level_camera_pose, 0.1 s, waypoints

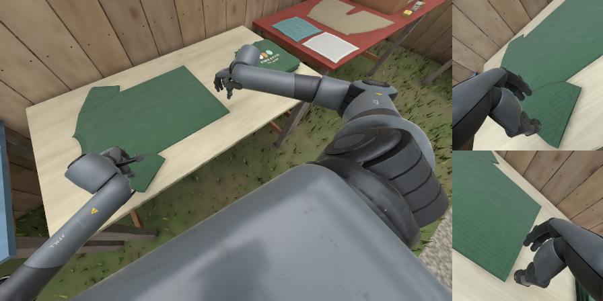R -8 517 594, 0 100 0, -62 0 78, 49, tips 17 14 123, 27 79 124, 6 80 124, -16 80 121. L -345 530 229, -1 100 0, 59 0 -81, 50, tips 17 -14 124, 27 -80 125, 6 -81 125, -16 -80 121. Base. Camera 1451, 0 87 49, 100 0 0
R498629398500600500438500578049t500500500i500500500m500500500r500500500 L414633307499600500559500419050t500500500i500500500m500500500r500500500 B500500500

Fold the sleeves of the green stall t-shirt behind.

R495641402500600501443499582049t500499500 L413643306499600500557500418050t500501500m500501500r499499500 B500500499
